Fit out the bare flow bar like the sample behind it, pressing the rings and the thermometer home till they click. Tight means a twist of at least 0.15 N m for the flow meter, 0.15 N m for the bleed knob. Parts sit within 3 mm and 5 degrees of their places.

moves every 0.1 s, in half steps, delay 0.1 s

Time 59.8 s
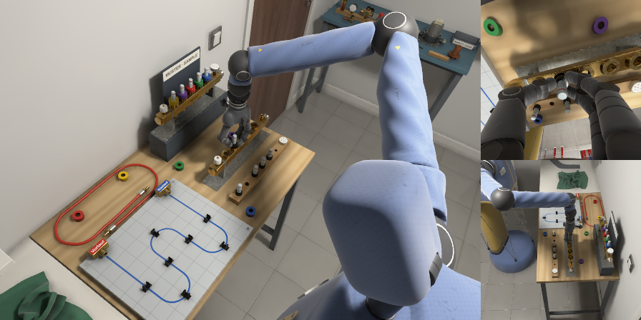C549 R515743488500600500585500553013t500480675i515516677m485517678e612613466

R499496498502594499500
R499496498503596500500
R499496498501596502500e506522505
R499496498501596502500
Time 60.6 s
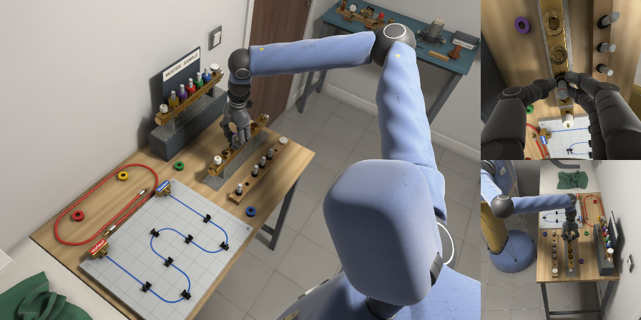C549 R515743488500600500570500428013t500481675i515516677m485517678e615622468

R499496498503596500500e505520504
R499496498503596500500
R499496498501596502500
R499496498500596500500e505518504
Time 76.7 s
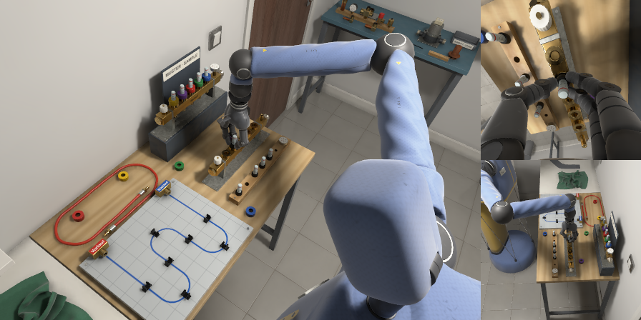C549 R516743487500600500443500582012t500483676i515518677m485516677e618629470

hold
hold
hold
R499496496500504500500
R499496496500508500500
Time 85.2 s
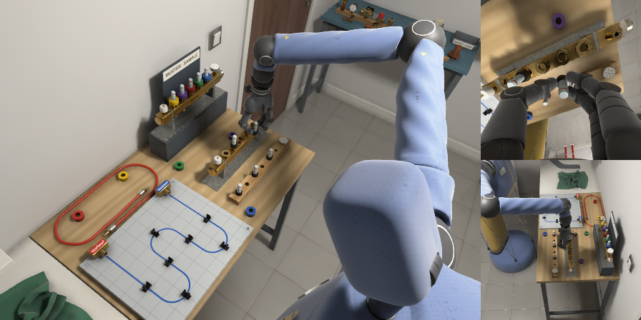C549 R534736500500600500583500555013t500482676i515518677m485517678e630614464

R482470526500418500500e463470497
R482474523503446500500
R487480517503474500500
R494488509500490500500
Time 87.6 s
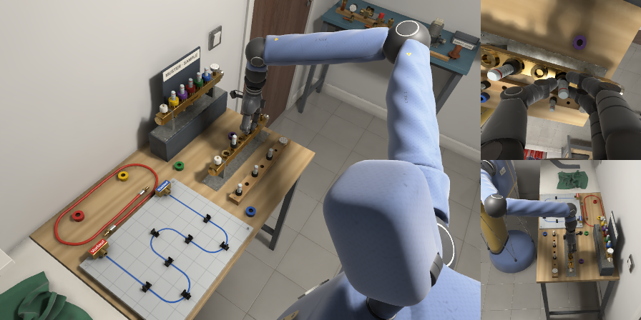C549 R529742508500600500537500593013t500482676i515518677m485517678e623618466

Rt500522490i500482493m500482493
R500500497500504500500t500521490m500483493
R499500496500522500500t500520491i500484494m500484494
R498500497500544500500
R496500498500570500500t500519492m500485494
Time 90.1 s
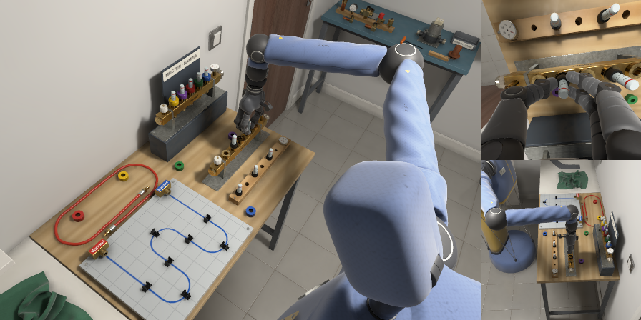C549 R530743510500600500430500429013t500483676i515519678m485518677e628637469

R502500496502596499500
R502500496501596502500e501514502
R501500494501594502500
R501500494502594499500
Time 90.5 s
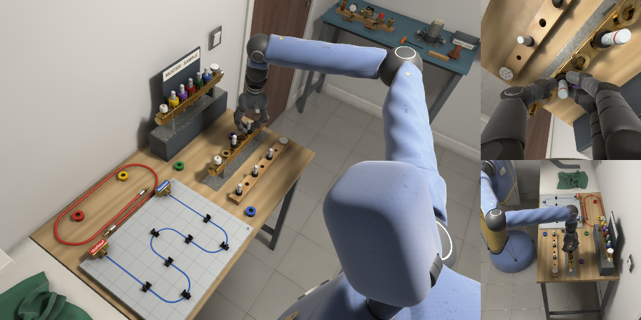C549 R531743509500600500400500501013t500482676i515518678m485517677e629638469

R501500494502594499500e497512502
R499500496500592500500e493490500
R498500494500592500500
R498500494500594500500e494506502
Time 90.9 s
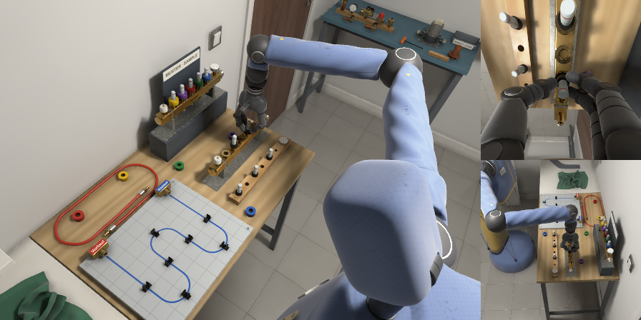C549 R531743508500600500424500565013t500482676i515518678m485517677e629639469

R498500494500596500500
R498500494502594499500e497512502
R498500494502572499500
R499500496500536500500
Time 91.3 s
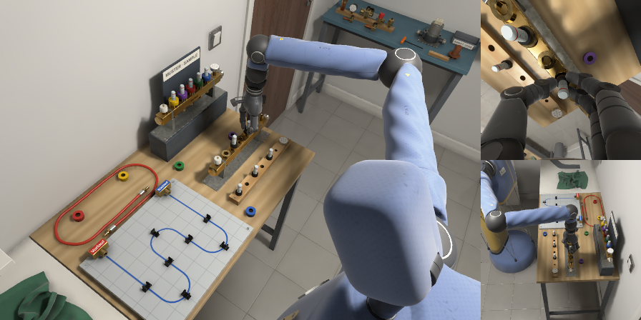C549 R530743508500600500484500599013t500482676i515518678m485517677e629640470

hold
Rm500486495
hold
R498500497t500509497i500492498m500493498
R497500500500496500500t500499500i500499500m500499500e488490501
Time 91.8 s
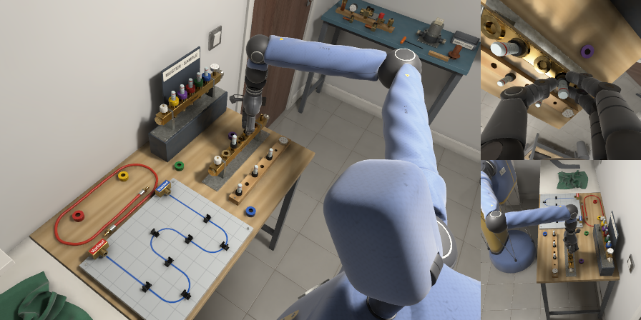C549 R530743508500600500500500600013t500482676i515518678m485517677e629640470

R498500501500490500500t500499500i500501500m500501500e490486500
R497498500500482500500t500498500i500503500m500503500
R499498498500460500500t500498500i500504500m500505500
R500498500500430500500t500497500i500504500
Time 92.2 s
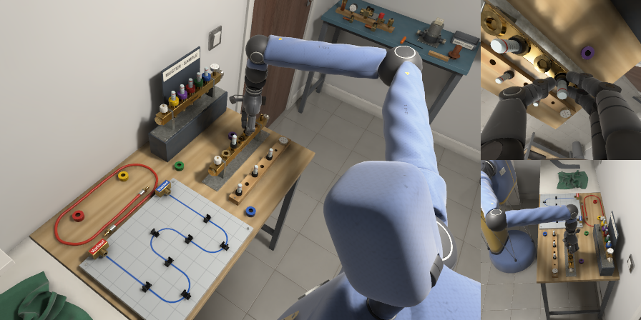C549 R530743508500600500492500600017t500479677i515519678m485519678e628638470

R502496499500412500500t500498499m500503500e493490500
R503494498500406500500t500499499
R502494496500406500500t500499499
R502498496500406500500e493492500
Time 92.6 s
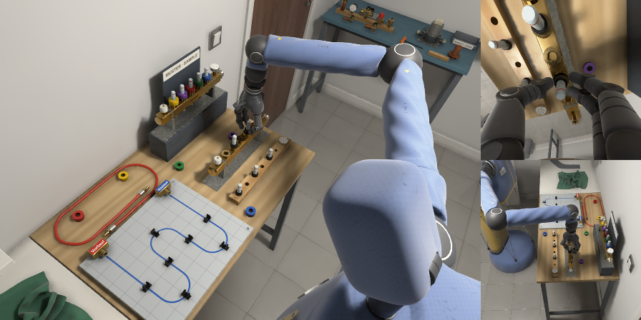C549 R530743509500600500437500578024t500476676i515523678m485523678e628636469

R502498499500406500500t500499500
R500494500500406500500t500499501i500501500m500501500
R500496500500406500500e494490499
R499496498500406500500
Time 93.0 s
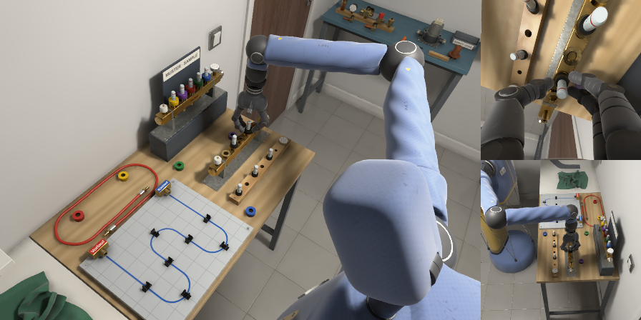C549 R530743509500600500403500526025t500475676i515523678m485523678e628634469

R499496498500406500500e492484499
R499496498500406500500
R499496498500406500500
R499496498500406500500
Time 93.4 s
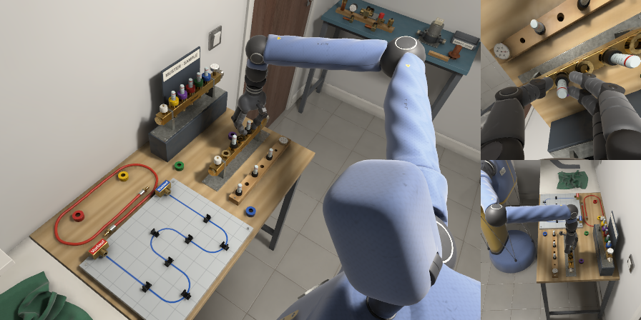C549 R530743509500600500414500448027t500474677i515524678m485524678e627630469

R499496498500406500500e492486499
R499496498500406500500
R498496497500406500500
R498496497500404500500e487486499
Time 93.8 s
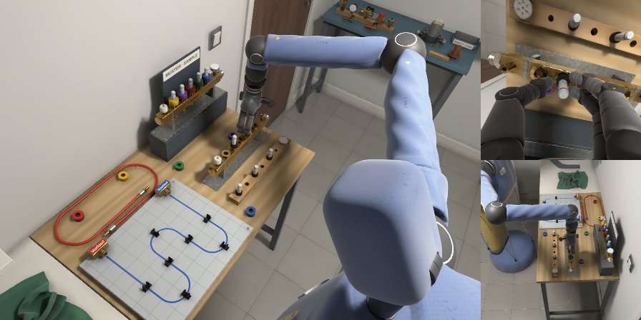C549 R530743510500600500469500405027t500474677i515524678m485524678e625627468

R498498497500402500500
R498496497500402500500e486482498
R498496497500402500500
R496496495500400500500
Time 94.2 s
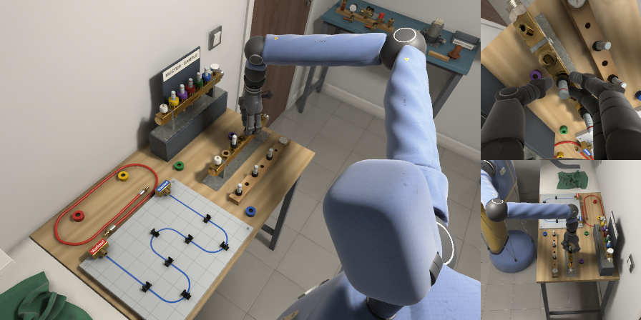C549 R529743510500600500541500409027t500474677i515524678m485524678e623623467

R498496494500400500500e489486498
R499496496500402500500
R499496496500402500500e488480497
R501496494500402500500
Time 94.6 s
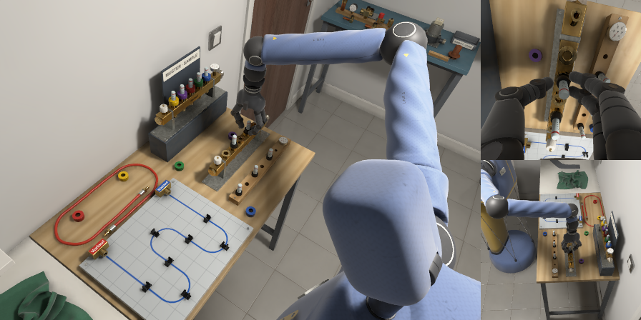C549 R529743509500600500592500461027t500474677i515524678m485524678e622619467

R501496494500402500500
R501498494498402501500e486480495
R499494496498402501500
R501494494500402500500
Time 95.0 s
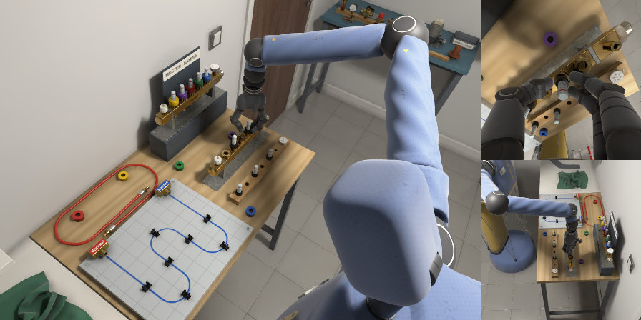C549 R529743509500600500597500525027t500474677i515524678m485524678e620613465

R501496494500402500500
R502498496500408500500e484480495
R502496496500442500500
hold
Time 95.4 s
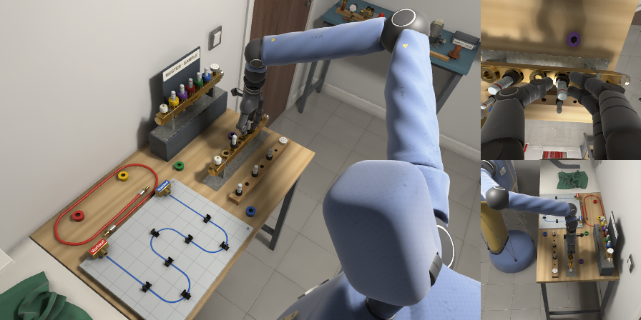C549 R529743508500600500555500584027t500474677i515524678m485524678e617608464

hold
hold
Rt500505500i500495500m500496500e499514506
R499496498500502500500
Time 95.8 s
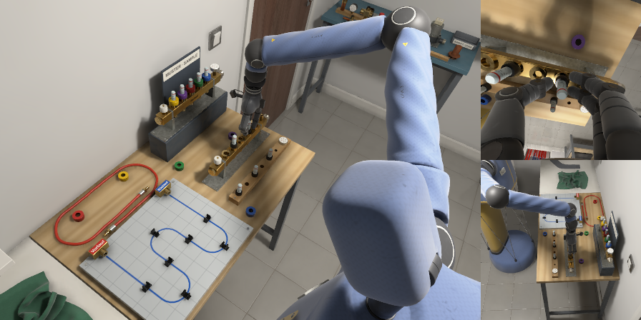C549 R529743508500600500540500592027t500474677i515524678m485524678e617607463

R500498497500504500500t500505500m500496500e502516506
R500498497500506500500t500501500i500495500m500495500e502516506
R500496497500510500500t500499500i500495500
R499496498500516500500t500499500i500495500m500499500
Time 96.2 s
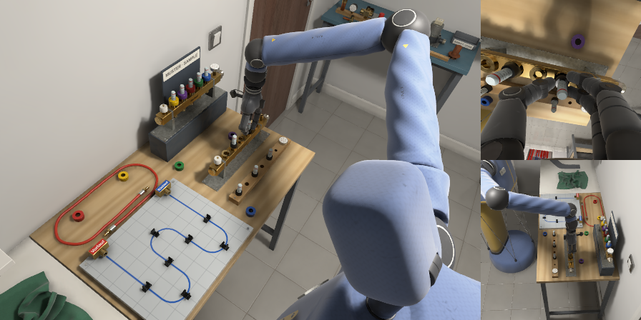C549 R529743508500600500542500591018t500479677i515519678m485520678e618609464

R498498497502534499500t500504499i500498499m500498499
R498496497502556499500t500512496i500494497m500493497
R498496497501578502500t500518493i500490496m500487495
R499496498501590502500i500489496e506526508
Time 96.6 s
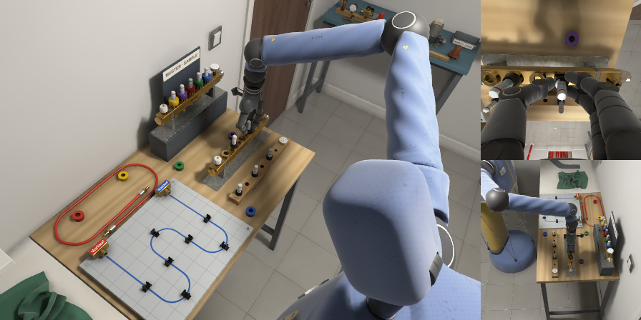C549 R529743508500600500564500577016t500479677i515516678m485519678e619611465

R497496500500594500500t500517492i500488495m500485494
R497496500500596500500t500518492i500488495m500484494
R497496500502598499500
R497496500502596499500t500517493e500526507
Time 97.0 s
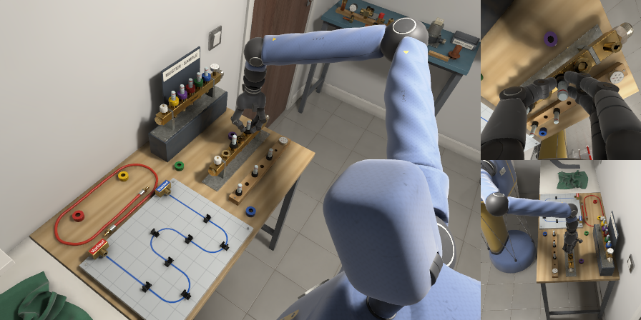C549 R529743509500600500599500517013t500481676i515515677m485519678e621616466

R497496500501596502500
R498496501501596502500e504522505
R498496501500596500500
R497496500502596499500
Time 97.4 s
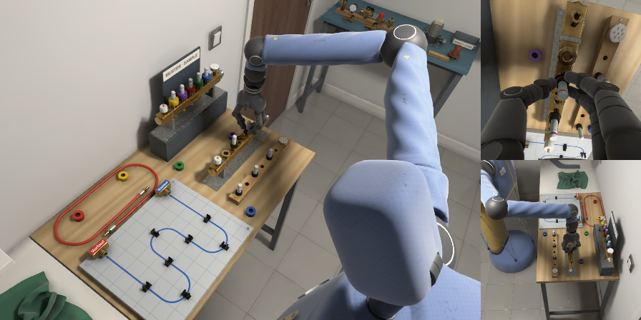C549 R529743509500600500589500455013t500481676i515515677m485519678e623621467

R497496500503596500500e504522505
R498496501501596502500
R498496501501596502500
R498496501503596500500e504522505
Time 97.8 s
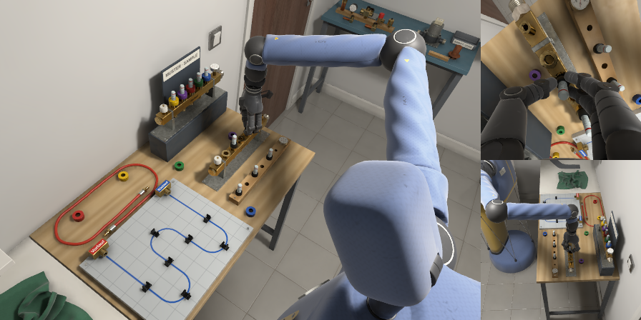C549 R530743510500600499528499404013t500482676i515516677m485519678e624625468

R497496500503596500500
R497496500503596500500e502516503
R497496500500596500500
R497496500500598500500
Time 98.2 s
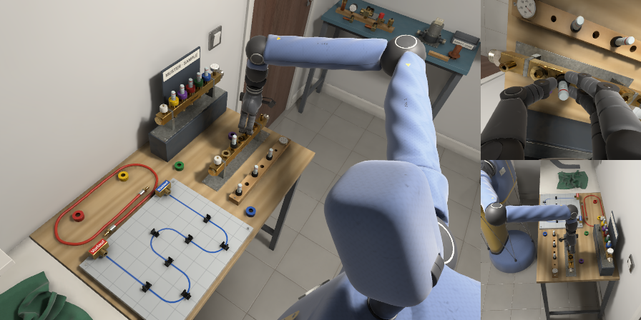C549 R530743509500600500457500410013t500482676i515516677m485519678e626629468

R497496500503598500500e504516502
R497496500503596500500
R497496500502596499500
R497496500502596499500e500516503
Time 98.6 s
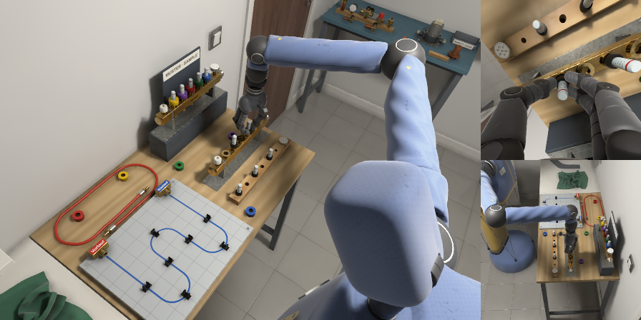C549 R531743509500600500408500462013t500482676i515516677m485519678e628633469

R497496500502598499500
R497496500503598500500e501512502
R497496500501596502500
R497496500500596500500
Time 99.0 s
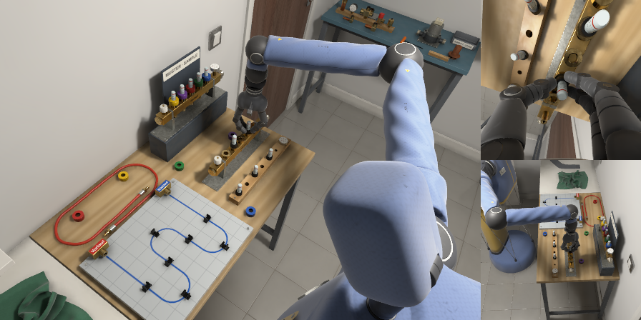C549 R530743508500600500406500533013t500481676i515515677m485518678e628635469

R499496498500596500500e497512502
R499496498502596499500
R499496498502596499500
R499496498502596499500e497512502
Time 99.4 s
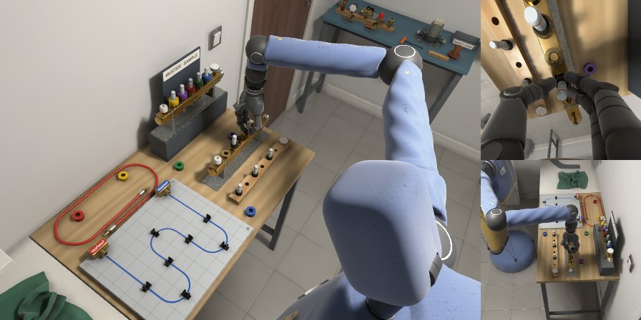C549 R530743508500600500451500587013t500481676i515515677m485518678e628638470

R499496498500586500500
R499496498500550500500
hold
R500496497
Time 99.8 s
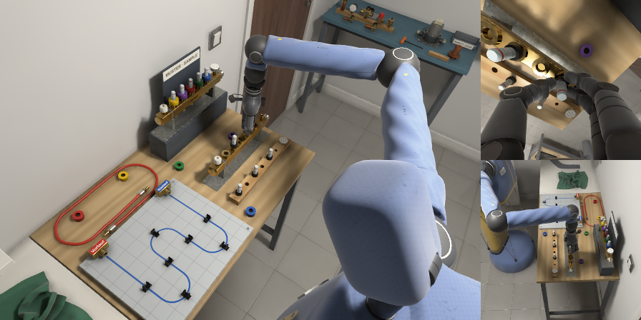C549 R529743508500600499505501600013t500481676i515515677m485518678e628640470

hold
Rt500512495i500493497m500489496
R500496497500498500500t500503499i500498499m500497499e497492500
R499496496500494500500t500499500i500501500m500501500e493490500
R499496496500484500500t500498500i500502500m500502500e497492500
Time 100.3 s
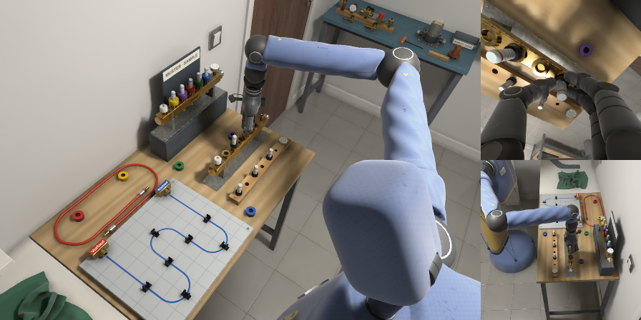C549 R529743508500600500507500600014t500480676i515515677m485518678e628639470

R500496497501468502500t500497500i500503500m500503500
R500496497500440500500t500496500i500504500m500504500
R500496497500416500500
R500496497500406500500t500499500i500504500m500502500e494488499
